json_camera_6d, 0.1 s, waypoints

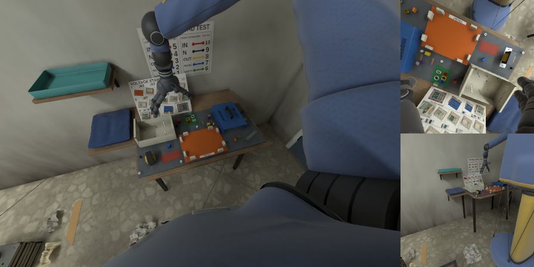R -151 -150 736, 0 61 79, -80 48 -37, 152, tips 0 -113 162, 15 111 164, -15 111 164. Base. Head -17 53. Camera 1584, 0 -60 -80
{"arm": {"position": [-0.151, -0.150, 0.736], "rotation": [0.604, 0.629, -0.490, -0.797, 0.480, -0.367], "gripper": 0.152, "thumb": [0.000, -0.113, 0.162], "index": [0.015, 0.111, 0.164], "middle": [-0.015, 0.111, 0.164]}, "base": [0.000, 0.000, 0.000], "head": [-0.300, 0.918]}

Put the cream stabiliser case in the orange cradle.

{"arm": {"position": [-0.201, -0.146, 0.758], "rotation": [0.854, 0.410, -0.319, -0.520, 0.682, -0.514], "gripper": 0.152, "thumb": [0.000, -0.106, 0.166], "index": [0.015, 0.106, 0.167], "middle": [-0.015, 0.106, 0.167]}, "base": [0.000, 0.000, -0.001], "head": [-0.286, 0.917]}
